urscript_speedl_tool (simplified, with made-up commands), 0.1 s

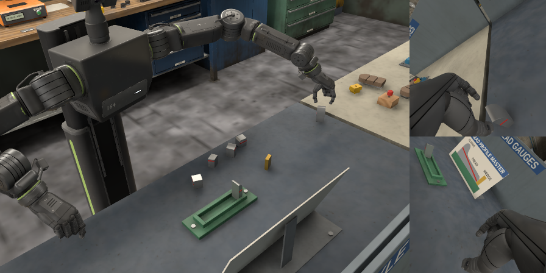R -344 655 569, 0 100 1, 94 0 -35, 27, tips 13 12 105, 12 67 106, 5 37 62, -8 34 55, -18 33 50. L 423 720 1231, 1 100 0, -96 0 28, 27, tips 12 -12 105, 13 -67 105, 5 -37 62, -9 -33 56, -18 -33 50. Base. Camera 806, -3 57 82, 100 5 0

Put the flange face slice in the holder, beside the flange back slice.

right: speedl(in_tool([0.000, 0.000, 0.000, 0.00, 0.00, 0.00]), a=5)
right: rq_move(168)
right: set_thumb([0.000, 0.000, 0.000])
right: set_index([0.000, 0.000, 0.000])
right: set_middle([0.000, 0.000, 0.000])
right: set_ring([0.000, 0.000, 0.000])
right: set_little([0.000, 0.000, 0.000])
left: speedl(in_tool([0.021, 0.006, 0.081, 0.01, 0.02, -0.11]), a=5)
left: rq_move(169)
left: set_thumb([0.000, 0.000, 0.000])
left: set_index([0.000, 0.000, 0.000])
left: set_middle([0.000, 0.000, 0.000])
left: set_ring([0.000, 0.000, 0.000])
left: set_little([0.000, 0.000, 0.000])
set_base([0.000, 0.000, 0.00])
